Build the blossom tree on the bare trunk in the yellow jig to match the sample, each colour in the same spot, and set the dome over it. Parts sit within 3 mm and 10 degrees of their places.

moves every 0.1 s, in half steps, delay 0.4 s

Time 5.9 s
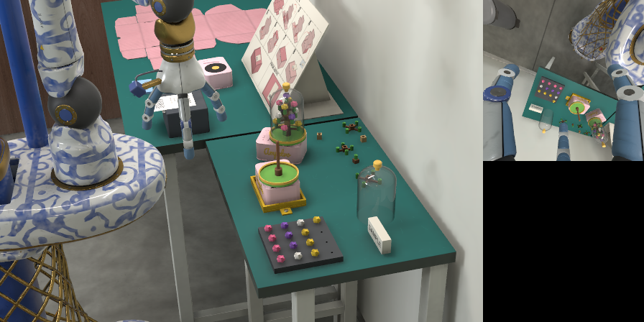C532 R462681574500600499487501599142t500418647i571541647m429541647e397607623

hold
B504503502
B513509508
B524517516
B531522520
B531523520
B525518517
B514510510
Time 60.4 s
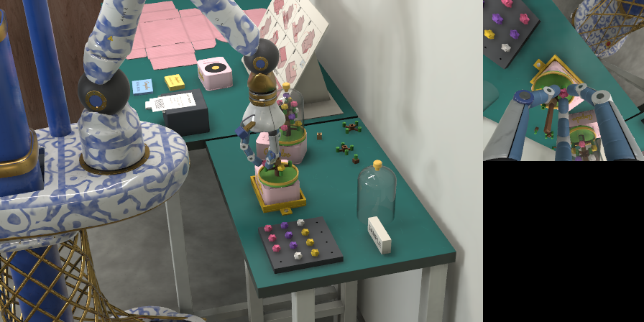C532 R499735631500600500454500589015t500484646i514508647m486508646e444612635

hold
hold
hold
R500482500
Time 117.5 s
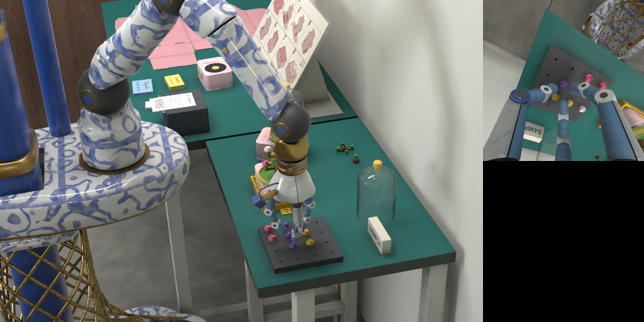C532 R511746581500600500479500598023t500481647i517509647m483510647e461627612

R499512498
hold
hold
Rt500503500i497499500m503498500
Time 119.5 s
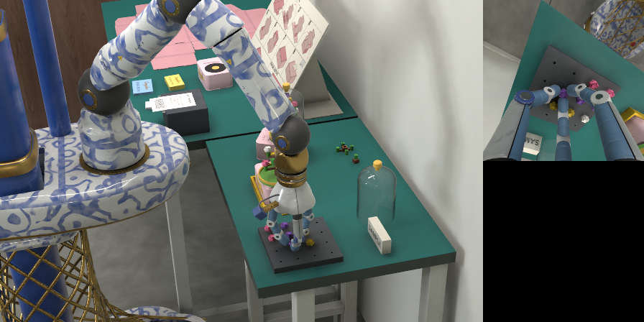C532 R511752581500600500479500598012t500486647i512507647m488507647e464631610

R495440593
R494438596
R494438596
R494438596
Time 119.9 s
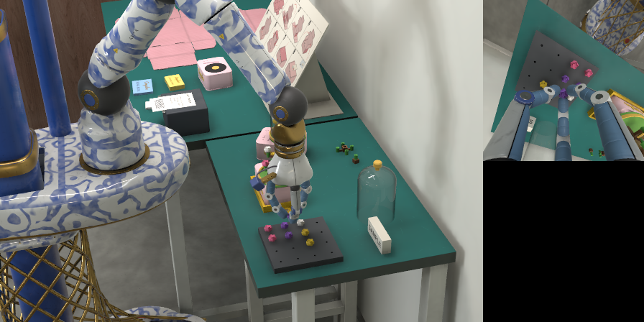C532 R510740592500600499479501598012t500486647i512507647m488507647e458623617

R496440595i496497497m504498498
R494444591
R496456581
R497474568
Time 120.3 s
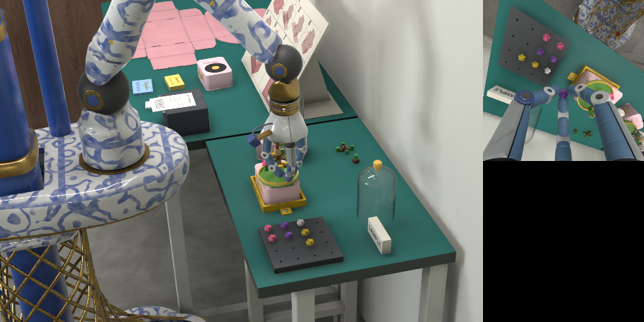C532 R510728612501600499479501598012t500486647i512507647m488507647e449615628

R498502552
R498524538
R500534524
R499532512
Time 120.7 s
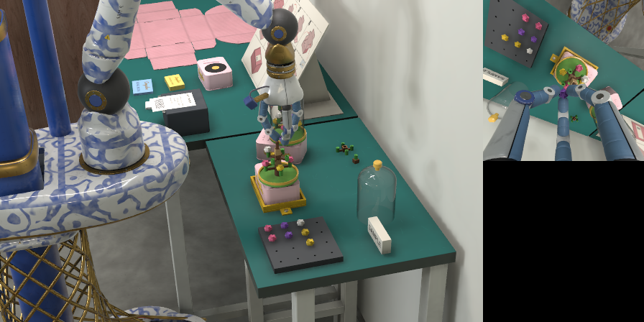C532 R509717630500600499479501598012t500486647i512507646m488507647e441611636

R499520503
R500508500
hold
hold
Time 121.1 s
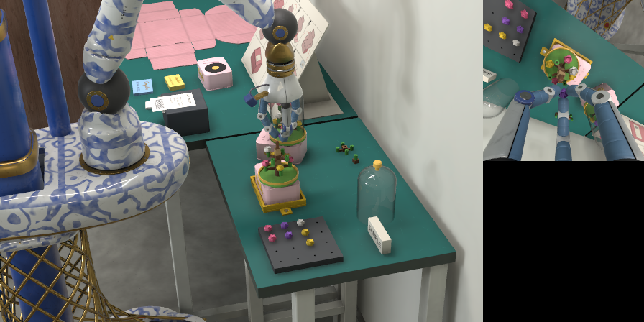C532 R509722637500600500479500598012t500486647i512507646m488507647e442612637

hold
R500502500t500504498i496498498
R500508500
R500510500
R498510501
R498510501
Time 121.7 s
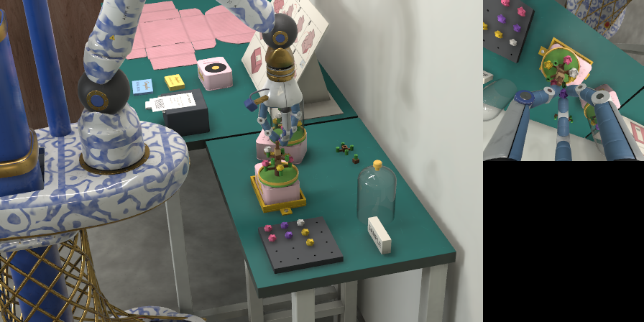C532 R509724637500600500479500598012t500486647i512507646m488507647e444612637

R500512500
R502512499
R502510499t500502499i498498499m502499499
Rt500501500i499500500m501500500
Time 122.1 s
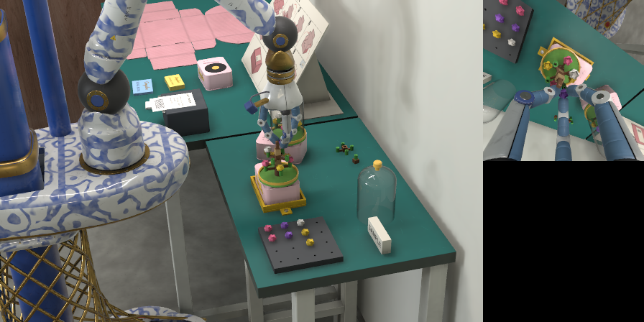C532 R509726637500600500479500598012t500486646i512507646m488507647e445613637

Rt500499500i501500500m499500500
Rt500498500i501501500m499501500
Rt500498500i502501500m498501500
Rt500497500i503501500m497501500
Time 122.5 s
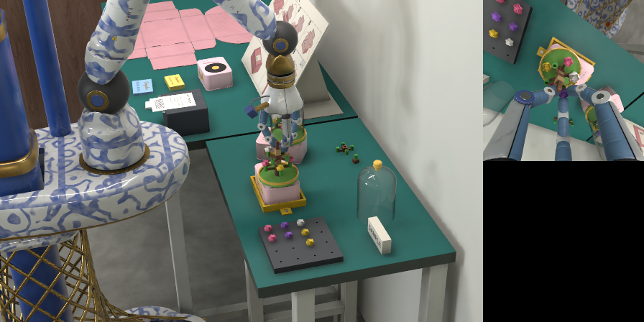C532 R509728637500600500479500598013t500486646i512507646m488507647e446613637

Rt500497500i503501500m497502500
Ri502501500
hold
hold
